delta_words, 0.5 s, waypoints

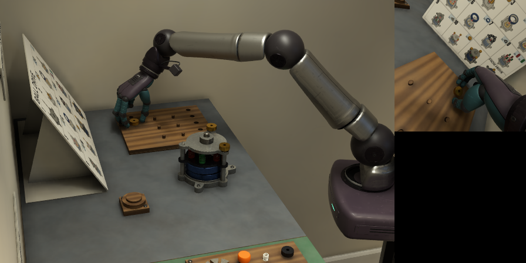R -157 829 1582, 0 100 0, -86 0 -52, 37, tips 15 21 124, 24 72 125, 7 73 125, -10 40 66, -21 39 60. Base. Camera 844, 1 48 88, 100 -3 0

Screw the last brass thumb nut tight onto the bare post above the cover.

R right 0 cw 1 close 18t500506500i499494500m500494500r500500500l500500500 B500500500
